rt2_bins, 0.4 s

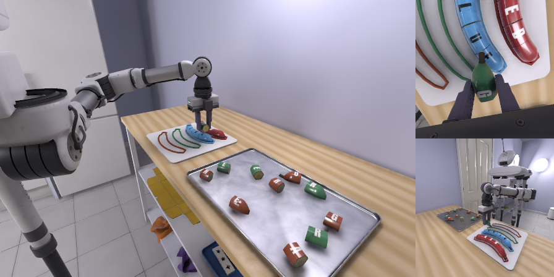R 704 161 86, 0 0 -100, 100 -6 0, 33. Base. Camera 326 -458 379, 49 76 -43, 84 -55 -2

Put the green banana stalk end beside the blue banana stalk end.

0 106 195 127 128 129 90 182 128 128 128
